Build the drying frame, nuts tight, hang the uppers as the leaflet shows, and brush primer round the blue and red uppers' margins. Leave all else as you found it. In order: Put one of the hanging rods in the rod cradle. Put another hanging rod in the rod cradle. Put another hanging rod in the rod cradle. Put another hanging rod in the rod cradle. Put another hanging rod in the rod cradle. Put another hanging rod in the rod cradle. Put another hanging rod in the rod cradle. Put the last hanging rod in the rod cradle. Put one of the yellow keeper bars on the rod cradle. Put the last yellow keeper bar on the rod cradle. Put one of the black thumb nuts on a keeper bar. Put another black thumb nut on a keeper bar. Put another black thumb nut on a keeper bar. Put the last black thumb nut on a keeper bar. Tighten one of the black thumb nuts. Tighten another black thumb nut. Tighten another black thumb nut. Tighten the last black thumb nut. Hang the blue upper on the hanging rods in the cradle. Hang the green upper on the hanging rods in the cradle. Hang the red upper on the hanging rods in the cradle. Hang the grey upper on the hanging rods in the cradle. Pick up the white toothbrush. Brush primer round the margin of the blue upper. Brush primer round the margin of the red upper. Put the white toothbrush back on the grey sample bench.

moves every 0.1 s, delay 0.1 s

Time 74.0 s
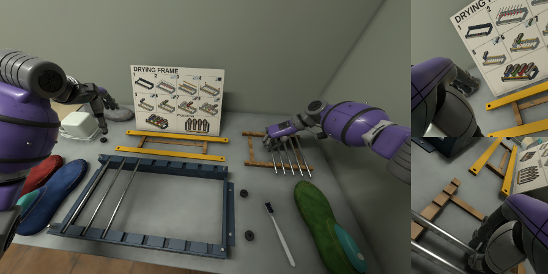C548 R574633354500600500401500512005t515536624i524556626m506556625r490540563e602557288 L424582346500600500512500401096t515512623i521394624m504394625r488393622e403576265 E493549

R499492500i498492497
R498478500r500500497
R490470498501500501500
R476470495500500504500
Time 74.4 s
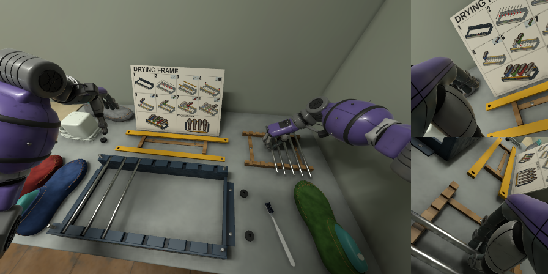C548 R574629354500600500401500512005t515536624i524555625m507556625r490540560e604556287 L424582346500600500512500401096t515512623i521394624m504394625r488393622e403576264 E493549

R463475492500500506500m499493497r500501498e507491496
R455480492500500508500e504494498
R452483491500500508500e501498499
R451485489500500508500r500501499e499501501
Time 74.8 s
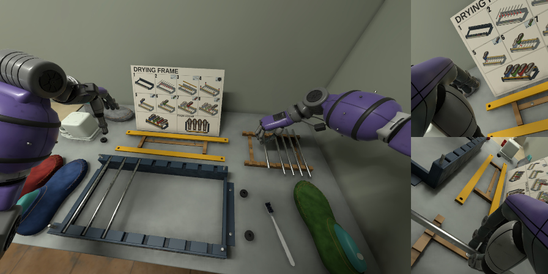C548 R560618352493600501401492512005t515535624i523555625m507556625r490541557e607552285 L424582346500600500512500401096t515512623i521394624m504394625r488393622e403576265 E493549

R452485489500500508500e498501501
R452489487500500508500e497503502
R451491484500500507500r499501499e496504503
R452493482500500507500e496504503
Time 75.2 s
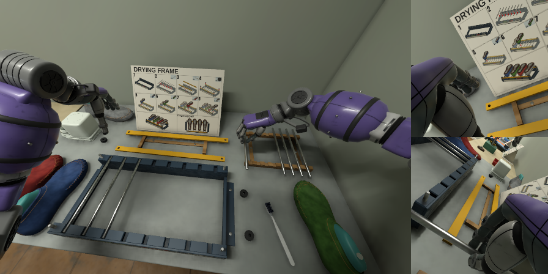C548 R538612347481598501402481512005t515535624i523556625m507556625r490542556e606553286 L424582346500600500512500401096t515512623i521394624m504394625r488393622e403576264 E493549

R452495479500500507500
R453497477500500506500
R454499475500500505500
R454501474500500505500
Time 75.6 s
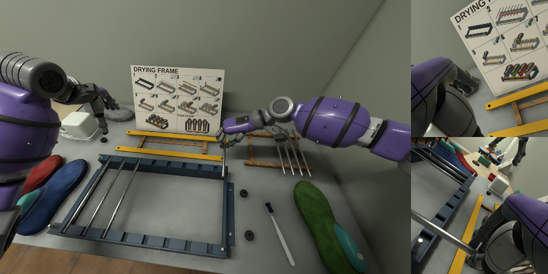C548 R517610339473596501405473512005t515535624i523556625m507556625r489543556e604555287 L424582346500600500512500401096t515512623i521394624m504394625r488393622e403576265 E493549

R456503474500500504500e488504510
R455504472500500504500e485503512
R456502473500500504500e483504513
R455503472500500505500e480506514
